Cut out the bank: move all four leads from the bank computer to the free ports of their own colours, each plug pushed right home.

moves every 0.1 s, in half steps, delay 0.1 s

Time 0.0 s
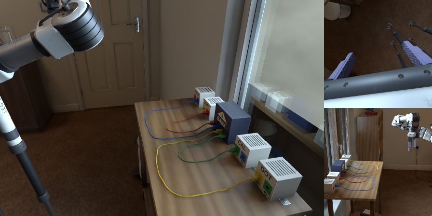C528 R402550459500600500483500402110e448513383

hold
B504502500
B515506500
B530512500
B544517500
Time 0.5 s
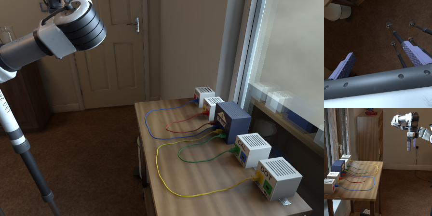C528 R405549460501600500483500402110e450513384

B553521500
B555522500
B552521500
B543517500
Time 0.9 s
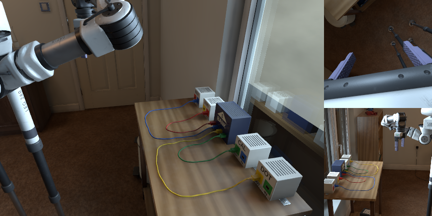C528 R429550464500600500483500402110e471513388

B530512500
B514506500
hold
hold
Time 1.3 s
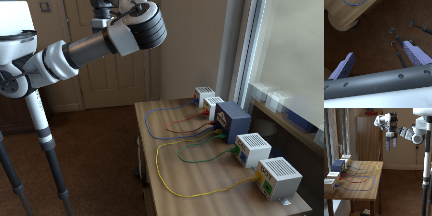C528 R440550467500600500483500402110e485513391

hold
hold
hold
hold
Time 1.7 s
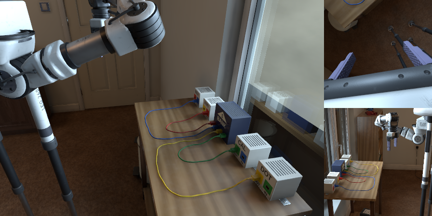C528 R439550466500600500483500402110e485513391

R526514494500498496460
R555532488500494491460
R582548482501492487460e504512445
R597556479500492484500e498500430
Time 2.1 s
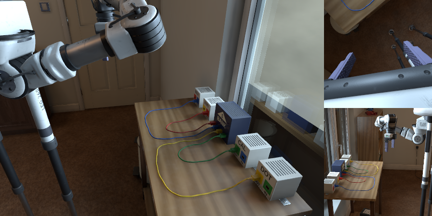C528 R449555464505600500486501401108e486516385

R605560477501492482460e499512433
R608560476501492482460e502528439
R607560478501490482460
R607560478500490479460
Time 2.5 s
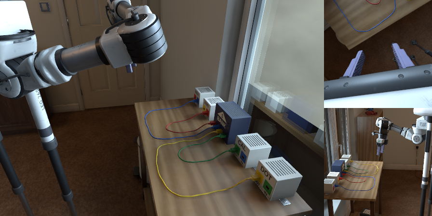C528 R471568460517598501492502400050e486520372

R607560478500490479472
R607560478500490479500
R607560478501488478500
R607558478501488478500
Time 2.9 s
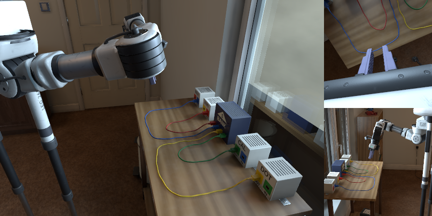C528 R493580455531595503501503400022e485526363

R607558478501490478500
R609558479500490479500
R608560480500490479500e496536470
R605560481500490479500
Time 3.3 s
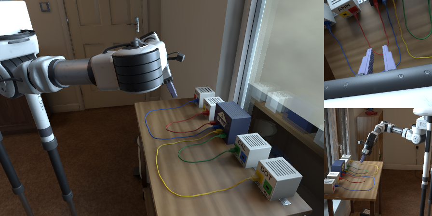C528 R514593450544590506509502400022e484532356

R596558485502490480500
R586556491502490480500
R575552497501492482500
R565548502502492485500
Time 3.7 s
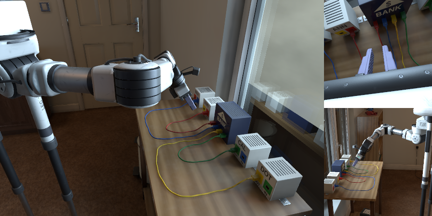C528 R532605448555583509516501401022e484539354

R553542504501492487500
R544538504501494489500
R536532505
R529528505
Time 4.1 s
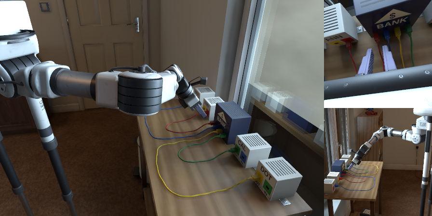C528 R541612449560579512520500402022e485543355

R516518504501500498500
R506506501
hold
hold
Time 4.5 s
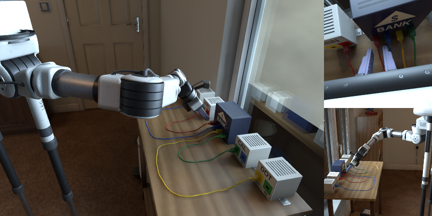C528 R544615449560579512520500402022e485545357

R511512504
R524524507e503522511
R532534509
R532536509500498500500
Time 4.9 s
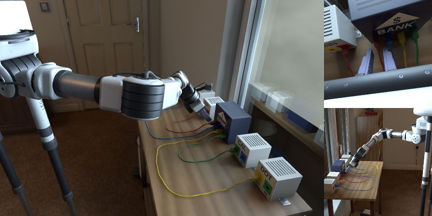C528 R547618450560579513520500402022e485547358

R527532509
R520526505
R517520503
R510514503
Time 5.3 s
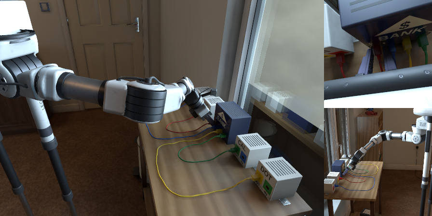C528 R552624451560579513521500402022e486552362

R506508501
hold
R500500500
R500500500500500500478
R500500500
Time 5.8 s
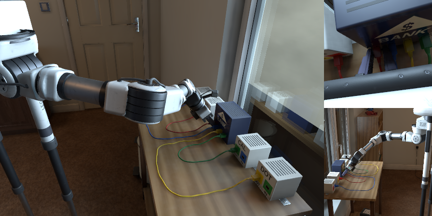C528 R553626452560579513521500402022e486553363

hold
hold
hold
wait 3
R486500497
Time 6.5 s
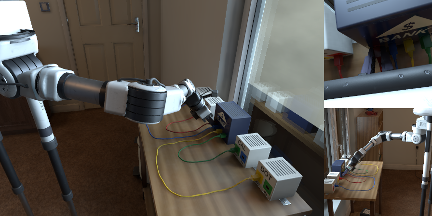C528 R553626452560579513521500402014e487553363

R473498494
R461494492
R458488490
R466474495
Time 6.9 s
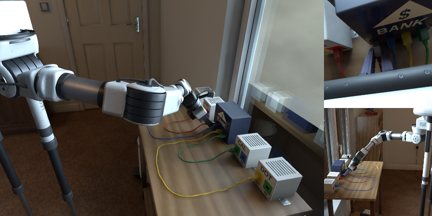C528 R548625451560579513521500402014e486552361

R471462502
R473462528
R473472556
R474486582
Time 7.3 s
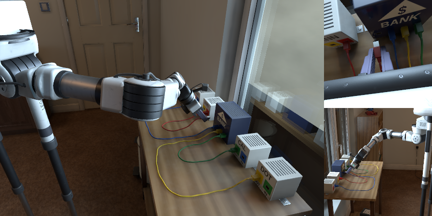C528 R542618455560579513521500402014e487548362

R478494591e517510579
R477498597e515514584
R478500600e511514591
R478500605
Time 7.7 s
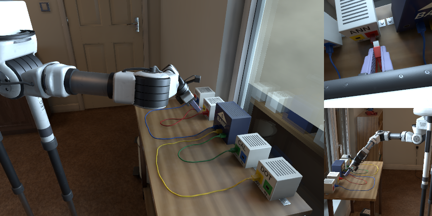C528 R537617475560579513521500402014e490550379

R477500606
R478502607
R482504605
R489508588
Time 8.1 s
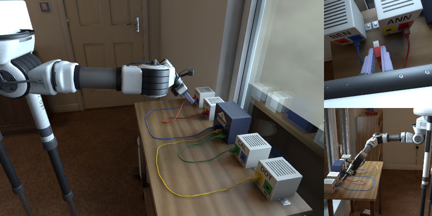C528 R533617497560579513521500402014e489551400

R497510567
R500508537
hold
hold
